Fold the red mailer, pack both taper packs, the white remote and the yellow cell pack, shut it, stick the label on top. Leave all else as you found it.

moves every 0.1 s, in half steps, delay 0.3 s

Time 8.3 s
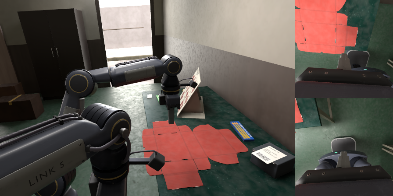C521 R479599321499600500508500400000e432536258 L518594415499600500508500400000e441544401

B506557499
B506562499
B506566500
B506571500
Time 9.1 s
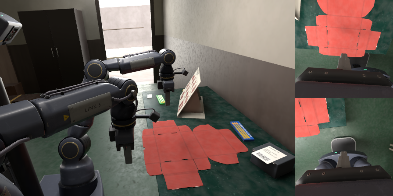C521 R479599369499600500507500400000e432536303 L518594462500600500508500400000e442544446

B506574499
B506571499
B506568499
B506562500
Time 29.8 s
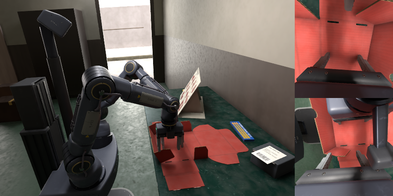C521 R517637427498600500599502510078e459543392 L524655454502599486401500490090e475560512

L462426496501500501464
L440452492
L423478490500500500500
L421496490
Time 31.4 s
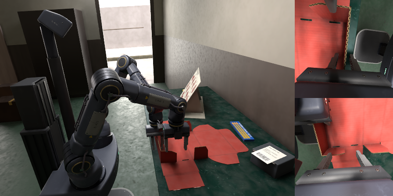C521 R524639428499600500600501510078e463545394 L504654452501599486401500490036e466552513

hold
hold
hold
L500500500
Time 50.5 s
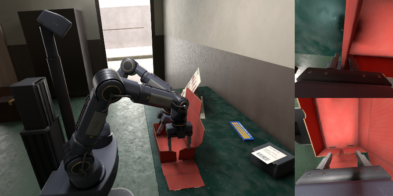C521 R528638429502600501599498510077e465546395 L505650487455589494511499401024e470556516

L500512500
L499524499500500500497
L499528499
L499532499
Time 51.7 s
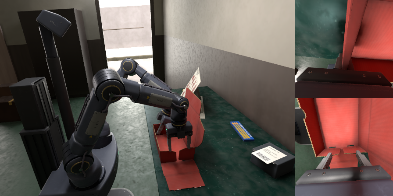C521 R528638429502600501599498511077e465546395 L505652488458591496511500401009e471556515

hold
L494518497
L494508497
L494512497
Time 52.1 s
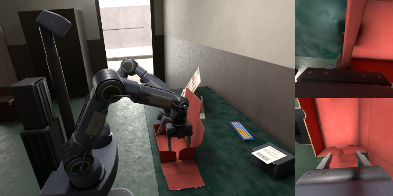C521 R528638429502600501599498511077e465546395 L505653488458591496510500401009e471556515

L494518497
L494526497
L494532497
hold
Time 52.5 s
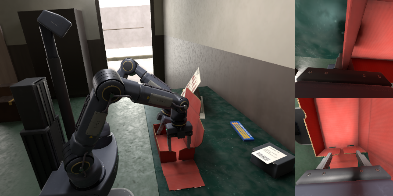C521 R528638429502600501599498511077e465546395 L505653488458591496510500401009e470556516

hold
L494532497
hold
hold
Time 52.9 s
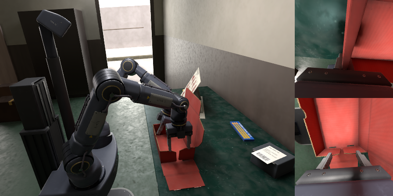C521 R528638429502600501599498511077e465546395 L505653488458591496510500401009e471556515

hold
hold
L503500500500500500500
hold
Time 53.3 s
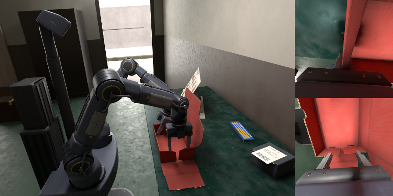C521 R528638429502600501599498511077e465546395 L505653488458591496510501401009e471556515

hold
hold
hold
L500500500500500500500
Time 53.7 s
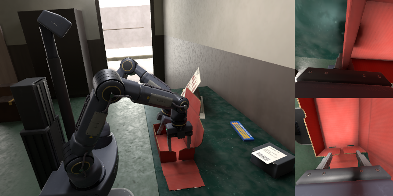C521 R528638429502600501599498510077e465546395 L506653488460592497510501401009e470556515

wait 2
L499500499
R499516496 L499500499500500500504
R496502490
R491488483
R491484486
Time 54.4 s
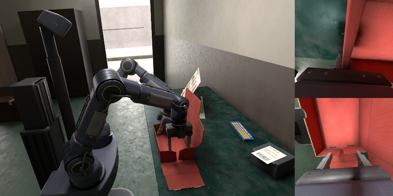C521 R528638429502600501599498510077e465546395 L506653488460592496510500400009e470556516

L497500500
R497496500
hold
hold
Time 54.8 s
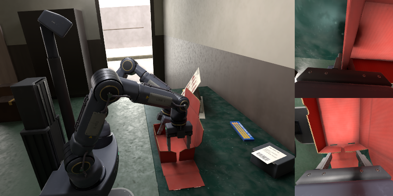C521 R527636426501600500599499510078e463545394 L506653488461592496510500401013e469555516

R499500499
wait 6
R499502499
hold
hold
hold
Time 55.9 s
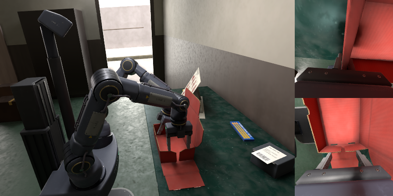C521 R527636426501600500599499510078e463545394 L506653488460592496510500401013e469555516

R500508477500524500460
R503516453500546500460
R505522438500558500460
R505522438500560500463
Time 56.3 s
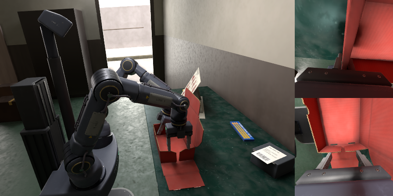C521 R527636426501600500600499509078e463545394 L506653488460592496510500401013e469555516

R503524442500560500500
R505522443500558500500
R505522441500558500500
R505522441500558500500
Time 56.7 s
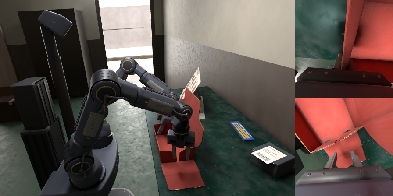C521 R528641414500600500595500468038e462545392 L506653488460592496510500401013e469555516

R503522442500556500500
R503522442500556500500
R503522442500558500500
R505524441499558501500
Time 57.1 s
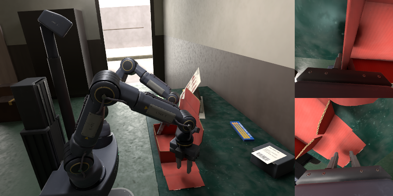C521 R529646402500600500574500433036e463545390 L506653488460592496510500401013e469555516

R505522441500558500500
R503522442499558499500
R503520453499548499500
R502518469500532500500
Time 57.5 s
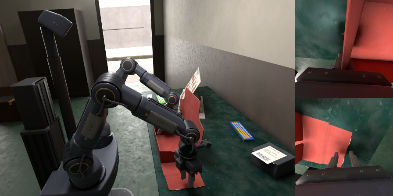C521 R530651390500600500541500409036e465547389 L506653488461592496510500401013e469555516

R500514483500518500500
R499510499
R497506514
R496502521
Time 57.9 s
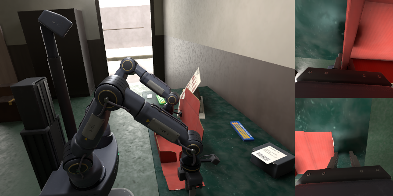C521 R531655381500600500511500401036e468549388 L506653488461592496510500401013e469555516

R496500516
R496496510
R499486507
R497474509
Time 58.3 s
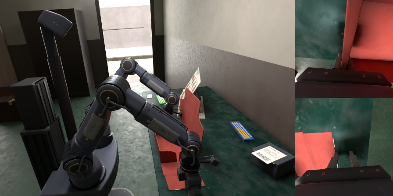C521 R531656383500600499510499400035e469549389 L506653488461592496510500401013e469555516

R497462514
R496454518
R496452524
R495458528
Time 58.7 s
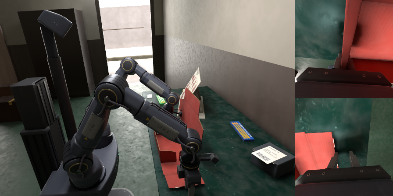C521 R531653383500600499510499400035e468548389 L506653488460592497510501401014e469555516

R496464524
R497474511e490496507
R501500487
R502526469
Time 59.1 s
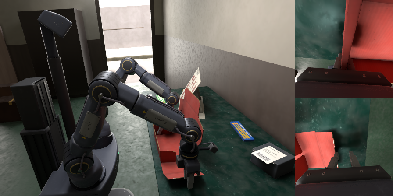C521 R530644387500600499510499400035e463546390 L506653488460592496510501401014e469555516

R502544466
R500548475
R500546489
R499538496
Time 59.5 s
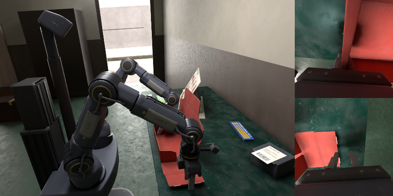C521 R531646383500600500510500400036e463546390 L506653488461592496510500401013e469555516

R497522500
R497508500
hold
hold
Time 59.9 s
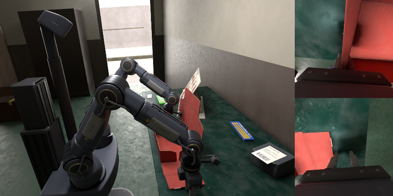C521 R531655381500600500510500400036e468549389 L506653488461592496510500401013e469555516

R500500511
R499498521500498500500
R498484523
R497466517
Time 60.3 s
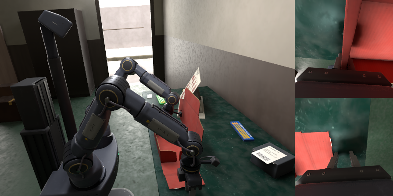C521 R531656381500600500510500400036e469549389 L506653488461592496510500401013e469555516

R497454520
R496450521
R496444527
R495440531
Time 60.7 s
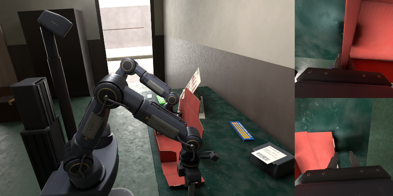C521 R531652384500600499511499401035e467548390 L506653488461592496510500401014e469555516

R494440538
R492438548501500499537
R491440558
R491444564503500500500
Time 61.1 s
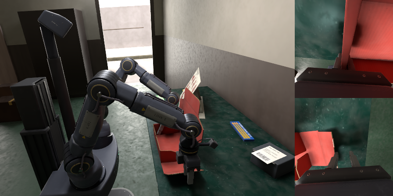C521 R530640389500600499511499401035e462545391 L506653488461592496510500401014e469555516

R491452567507500501500
R490464568511500503500
R490480571520500503500
R489496578530500504500
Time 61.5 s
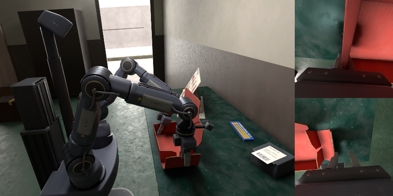C521 R529629400500600500511500401035e457542392 L506653488461592496510500401013e469555516

R490516571531500502500
R491530564525500502500
R491536552520500503500
R491538547514500503500
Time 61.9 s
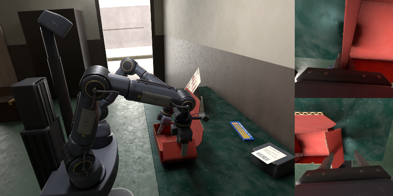C521 R528626415498599516511516402072e456542393 L506653488461592496510500401013e469555516

R492536540510500501500
R493532535507500501500
R495522528510500501500
R496510521511500500500
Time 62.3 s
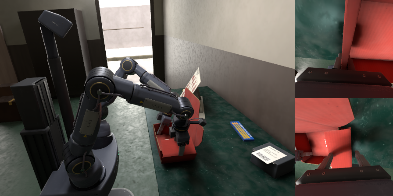C521 R527633426497596528510529405072e459543393 L506653488461592496510500401013e469555516

R497504511508500500500
hold
hold
R499498501500500500465
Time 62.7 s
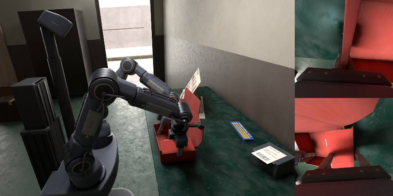C521 R526637431497594535510535407072e461544393 L506653488461592496510500401013e469555516

hold
hold
hold
hold
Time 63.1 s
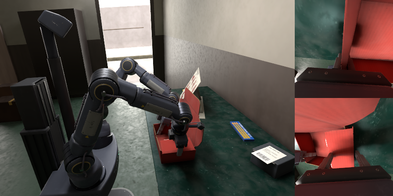C521 R526637432496593536510536407072e461544393 L506653488461592496510500401013e469555516

hold
hold
hold
R496502499496500501500
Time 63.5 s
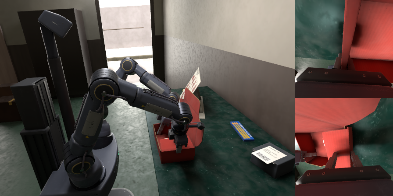C521 R526637432496593536510536407038e461544393 L506653488461592496510500401013e469555516

R487512499485498507500e506502528
R475522498475498515500e513504546
R465530496468498519500e518508553
R462532494466496523500
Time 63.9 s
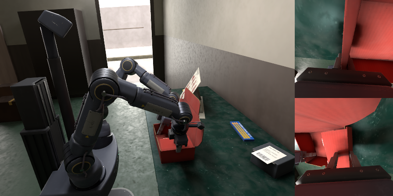C521 R526637432496594534510535407037e461544393 L506653488461592496510500401013e469555516

R462534491466496526500
R462534488469494529500
R463532486474494530500
R467526485478494531500
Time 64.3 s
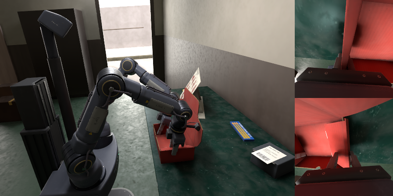C521 R520643431482597514508516402037e464546403 L506653488461592496510500401013e469555516

R474520483485496527500
R478514482493498521500
R487508487497500511500
R493502493
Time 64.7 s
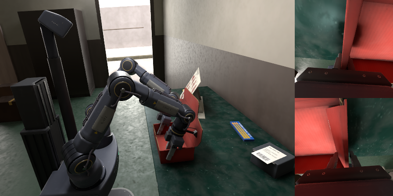C521 R513648429462592497510501401037e471551411 L506653488461592496510500401013e469555516

R497502494499500501470
hold
hold
R497500494
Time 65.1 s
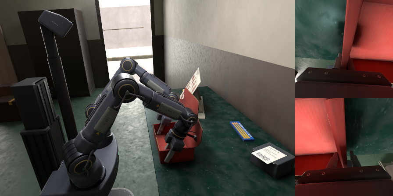C521 R511650428455589496511500401037e475554412 L506653488461592496510500400013e469555516

hold
hold
R497506500
R499518501
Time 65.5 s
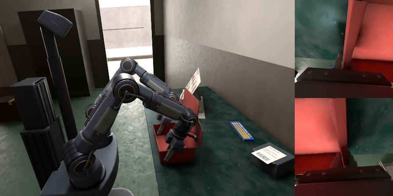C521 R511649427455589497511502401019e475554412 L506653488461592496510500400013e469555516

R499530501
R499538501499500499497
R496534501
R496534501
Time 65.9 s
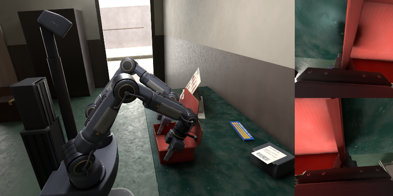C521 R511650427455589496510500401009e475554412 L506653488461592497510500400013e469555516

R494536500
R493534502500498506500
hold
hold
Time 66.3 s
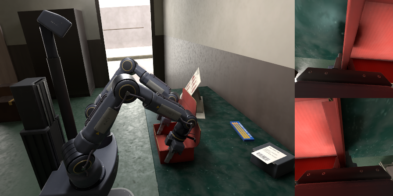C521 R512653427458591495510500400010e476554413 L506653488461592497510500400013e469555516

R500500500500500500500
hold
hold
hold
hold
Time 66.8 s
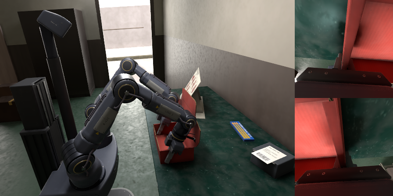C521 R512653427460591495510499400009e475554413 L506653488461592497510500400013e469556516

R497498500500500500500
hold
hold
hold
R499498499500500500521 L497500500500500503517
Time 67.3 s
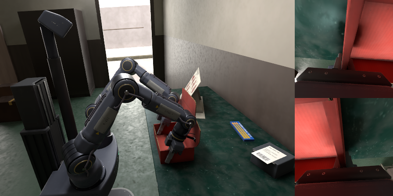C521 R513653427461592496510500400009e474553412 L506653488461592497510500400013e469555516

hold
hold
hold
hold
hold
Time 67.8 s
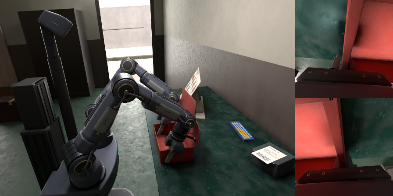C521 R513653427461592496510500400009e474553412 L506653488460592497510501400028e469555516

R499500501
hold
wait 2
R504476501501500484500 L506478500501500484500
R513448501504500467500 L514450500504500467500
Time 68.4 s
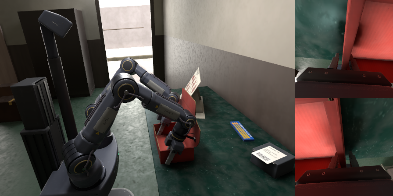C521 R513653427461592496510500400030e474553412 L506653488460592497510501400030e469555516

R514418497505500460500 L518414498504500462500
R511412486505500466500 L520398500504500467540
R496426455502500475500 L513400501504500482540
R479448421503502483500 L503412500501500493540
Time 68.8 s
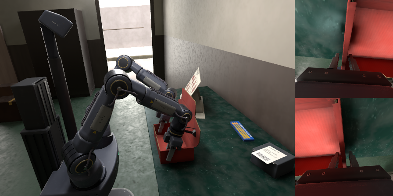C521 R514646427474597497510500400030e468549410 L508646488474596498510501400030e464551516

R466466403503502489500 L499446499500500500540
R462470396501502490500 L497478500500500500540
R462472399500502492500 L497498500500500500540
R463472403500502492500 L497500500500500500540
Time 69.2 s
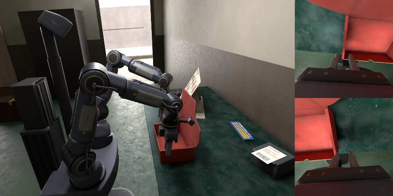C521 R513633416491600499509500400030e453540399 L510627488485599499510501400030e451544518

R469478417500502492500 L500500500500500500540
R476484438 L500500500500500500529
R485490466499500499500
R493494487499500499500
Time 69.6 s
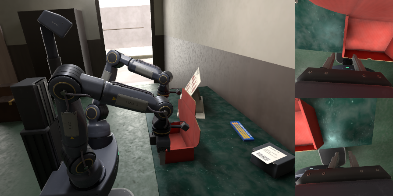C521 R505627396498600500507501400030e437538383 L510626488485599499510501400063e450544518

hold
hold
hold
hold
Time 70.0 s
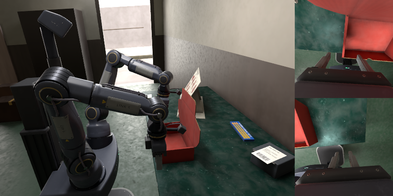C521 R503625390500600500507500400030e431538377 L510626488485599499510501400085e451544518

hold
hold
R499498501
L496500501
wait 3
R499496501 L500496500
R499488501e501492504 L500488500e503494500
